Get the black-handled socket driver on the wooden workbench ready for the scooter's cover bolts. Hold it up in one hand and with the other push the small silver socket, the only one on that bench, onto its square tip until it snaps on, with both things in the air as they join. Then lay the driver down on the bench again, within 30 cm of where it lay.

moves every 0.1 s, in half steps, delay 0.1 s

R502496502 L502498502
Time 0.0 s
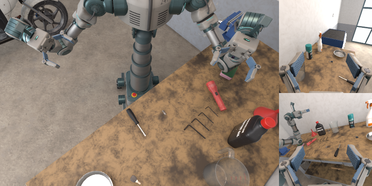C562 R439622351589507454455531417096e399684420 L572599320450506414413497550096e622668387

B499497503
B496488512
R499498504 B493476525
B489465536
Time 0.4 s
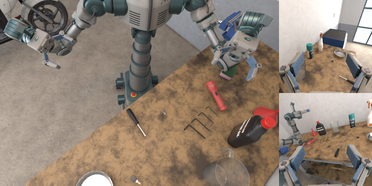C562 R441621350590508458458531415096e395684416 L574599323453506412412496546096e619668392

L479492503 B486455546
B485447554
B484441560
B483438564
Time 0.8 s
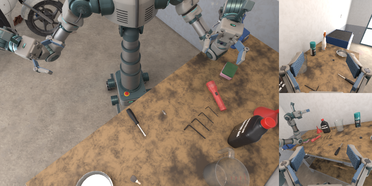C562 R432621344595507470469531410096e382685407 L568599336465506406406497534096e608668405

B482438565
B483440564
B484444559
B486451552
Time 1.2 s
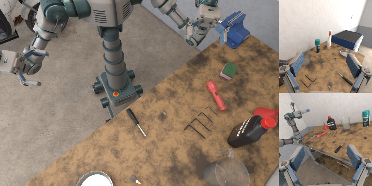C562 R423622334599507489487532406096e363684386 L558598352484506401401497516096e585668429

B488458544
B490468534
B493479522
B497491510
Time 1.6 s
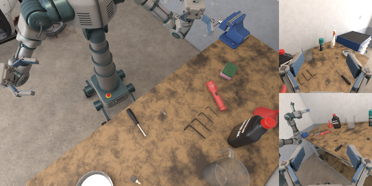C562 R419622326600506501499532405096e353684369 L551598360496507400400497504096e567668443

hold
hold
hold
hold
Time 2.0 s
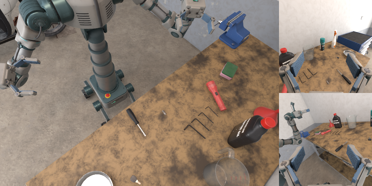C562 R422621327600507502500531405096e352684367 L553599362497506400400496503096e565669445

hold
hold
hold
hold
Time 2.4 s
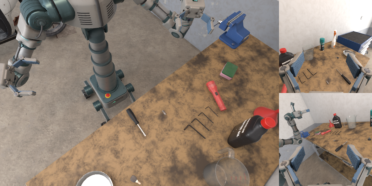C562 R420622326600507502500532405096e352684367 L552599361497507400400497503096e564668444

hold
R517510487501506506497 L504512493506496501497
R534524469503512515492 L505528479512494503491
R548538451503516521500 L506542464516490504500
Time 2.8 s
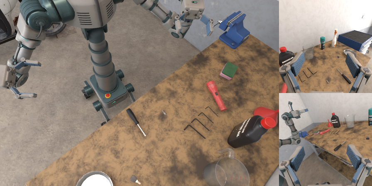C562 R422623324600510499496532405096e352684367 L552601359499510400400496501089e565668443

R558546441503520525488 L506554456519486506494
R568550442505522526500 L502562453523486507500
R575548449505522526483 L500566455523486505494
R581548459503522525500 L495568458523484505500
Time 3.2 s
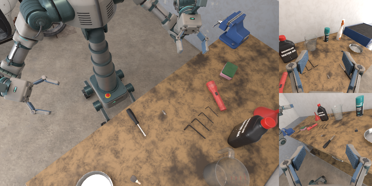C562 R436634311595527487478533408086e348678361 L553613349507525403401493491078e563668439

R586546466503522525496e508458444 L490568463523484505493
R588544475503522523500e529464437 L484572470525484506500
R590544483503520523496e547476435 L481574475525484508494
R591546496503520523500e571492440 L477576483525486508500
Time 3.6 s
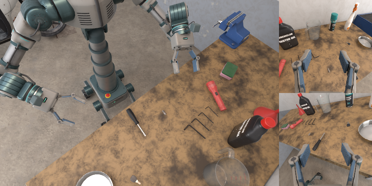C562 R454645304586544475459530414073e350669349 L550629341517542411403491478065e559670434

R591546506503520523496e592508447 L474574490523486505494e487504485
R590546520501520523500e606518456 L472574496523484505500e503492495
R589546532501520525496e617524465 L471576500525484508494e513480497
R585546544503520525500 L472574504525486508500e515478495
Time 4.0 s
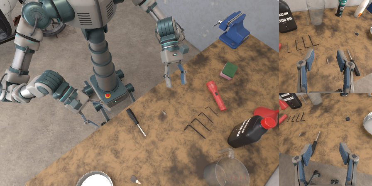C562 R476657306571561464441522423062e374671336 L543649337525561424407492464049e558669430

R577548550503522525495 L472574506525486506493e512476490
R565548560503522525500 L473574502525486506500e508476483
R551546567504522528496e595490487 L475570494523486507495e505472477
R534546569504522528500e577470478 L479566491523486507500e502472472
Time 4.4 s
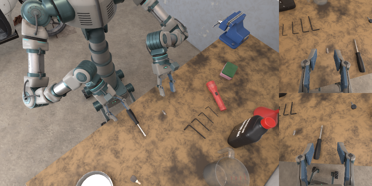C562 R490667315554572457428514432055e393674334 L538664337529573438411496454039e560665428

R519542564504520528500e568468480 L482558490521488507497e500470471
R511534554503516521497e556474488 L486546491517490506500e501472476
R507522541503512515500e543478491 L491532494512494503500e502476482
R503510523502506509500e524486495 L494514499506498501500e500486490
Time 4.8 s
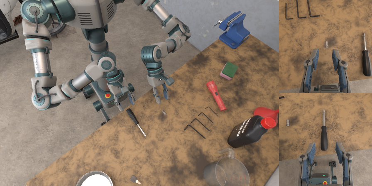C562 R494676327534581452417502444050e407668330 L535676334531582452416500446034e560659423

Re509494498
R497498503 L498496502
hold
hold
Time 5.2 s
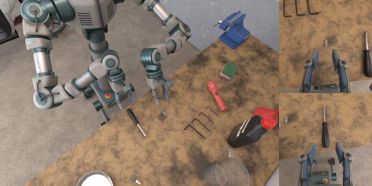C562 R494677329531582452416500445050e410666329 L534677334531583453416500446034e560658422

hold
R498494502 L498494502
L497494503
hold
hold
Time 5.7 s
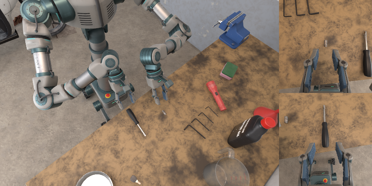C562 R494677329531582453416500445050e410666329 L534677334530583453416500446034e560658422

hold
R506512493500500500497e495490493 L506512491500498500497e503490497
R512526484e490480488 L510528482e505484495
R518538475500498500495e487474483 L516542473500500500495e499496496
R518542473e487470483 L519546471
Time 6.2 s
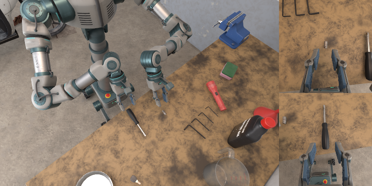C562 R495680327531582452416500445047e409664328 L535680332531583454417500445031e561656421

R515540477e491474486 L516544475500500500500
R512530482e495488493 L511534480
R508522490e498500500 L507524487
R506512493 L504514493
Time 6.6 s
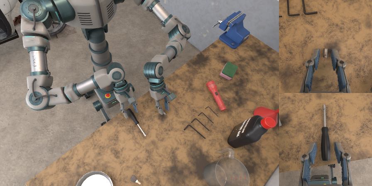C562 R499690322531583453417500444044e407659325 L539691326531583454417501445028e559658420

R500504498 L502504498
hold
hold
hold
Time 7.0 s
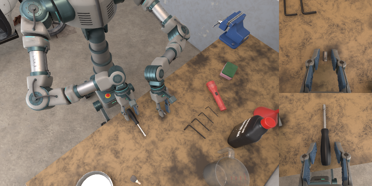C562 R500691321531583453417500444044e407660325 L539692325531583454417500445028e558659420

R500500502 L498498502
R500504502500500500460 L497498503500500500472
R498502502500500500460
R498498502500500500460 L500498502
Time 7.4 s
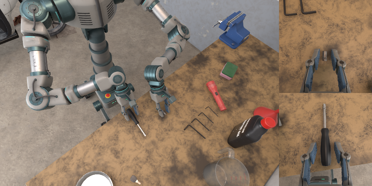C562 R500692321531583453417500444038e407660326 L539692325531583454417500445024e558659420

R500496502500500500468
hold
hold
R500494502 L500494502
R500476502 L500474502
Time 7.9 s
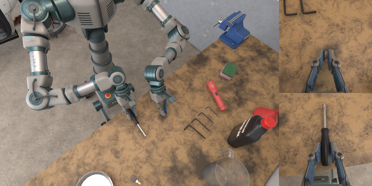C562 R500692321531583453417500444022e407660326 L539692325531583454417501445010e558659420

R500454502500500498500 L500454502498498502500
R503448507504500491500 L498450500490496508500
R506456512510500482500 L495460495482494516500
R511464513516500475500 L494470490479494520500
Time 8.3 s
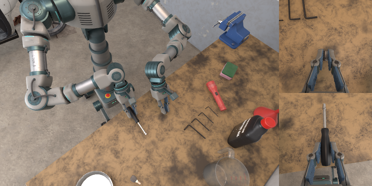C562 R500684321535582455417505444022e406658324 L539684325529582450418494443010e560657421

R513470513518500473500 L494476488477492521500
R513472515519500471500 L496478489474492523500
R513470515519502471500 L496478491472492523500
R513470515519502471500 L496476491472492523500
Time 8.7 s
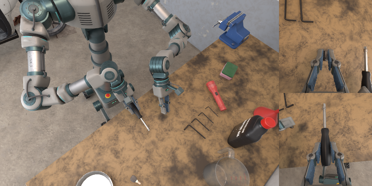C562 R503678324551579466420529447022e401660325 L538680322518576438424471442010e561661426

R513472515519500471500 L494478488472492523500
R513472515519500471500 L496478489474492523500
R511472515519500471500 L496478489474492523500
R511472515519500471500 L494478490474492523500
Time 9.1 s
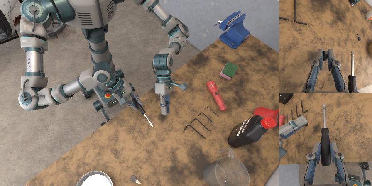C562 R506672327567570477429552453022e396664327 L538675319510566425435447445010e560666430

R511474515518500473500 L494480492475494521500
R508480510513500478500 L497482493480494516500
R506484508509500486500 L499486496485496511500
R503490505504500493500
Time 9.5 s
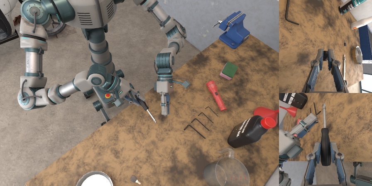C562 R508668329578561484439568460022e394667329 L537672317506555417446432451010e559670433

hold
L498496502
hold
hold
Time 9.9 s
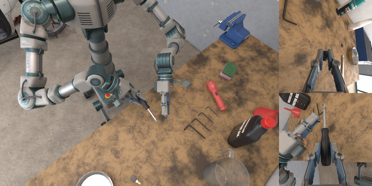C562 R509667330580558485441571461022e393668330 L537671317505552415448429453010e558671434

hold
L500494484
L500488463
L498484454498500502500
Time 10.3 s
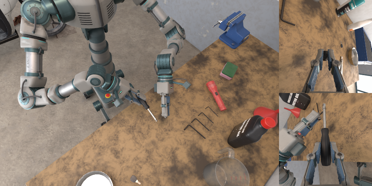C562 R509667330580559485441570461022e393668330 L537671314505553415448429453010e558671432

L493482457
L486482470e489486465
Re499494496 L478482481
L476482488
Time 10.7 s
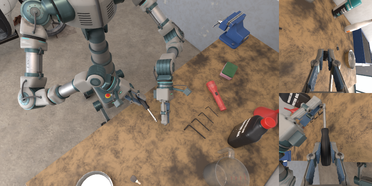C562 R509667330580559485441570461022e393668330 L535668306505552415448428454010e555668424

L477484493
L486490497
hold
hold
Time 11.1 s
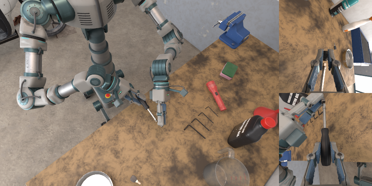C562 R509667330580559485441570461022e393667329 L531666304505552415448428454010e553667420

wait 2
L497496505500498498500
L494498509
L494498509
L496496507
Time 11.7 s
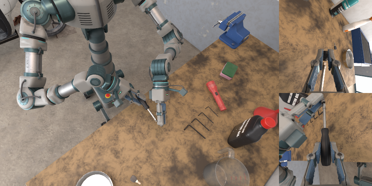C562 R509667330580559485441570461022e393667329 L531666304506552415448429453010e553667421

L497496503
L498498502
L496498501
L496498501
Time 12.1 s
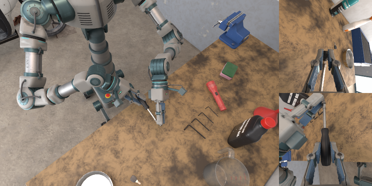C562 R509667329580559485441570461022e393667329 L530666305506552415448429453010e552667420

L496498501
L496498501
L496498501502504502500
L497498503502508502500
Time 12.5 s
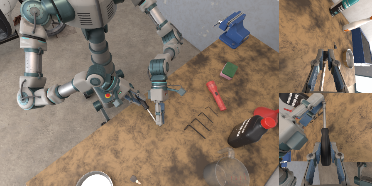C562 R508667329579559484440570462022e393667329 L530666304506552415448429453010e552668420

L499498504505516503500
L499498504509524506500
L500496502511528507500
L500496502509526506500
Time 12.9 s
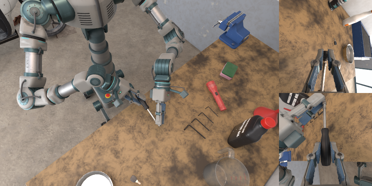C562 R509667330580559485441571461022e393667329 L529666305492556418444429457010e556663421

L502496502505516503500
hold
R499496504500500500500
L499496504
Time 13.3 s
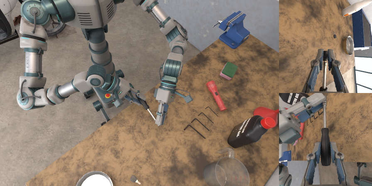C562 R509667330580559485441570461022e393667329 L530666304483559421441429460010e557662420

hold
L497498505
L496498507
R500496502 L494496509
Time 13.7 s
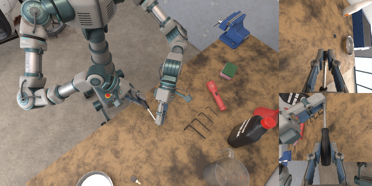C562 R509667330580559485441571461022e393667329 L529666305483559421441430460010e557662421

L494496509
hold
hold
L500498502
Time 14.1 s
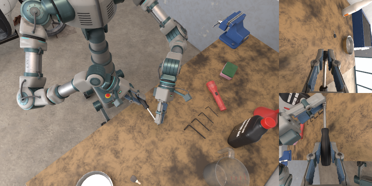C562 R509667330580559486441571461022e393667329 L529666306483559421441430460010e557662421

L500498498
L503496497
L503496497
hold
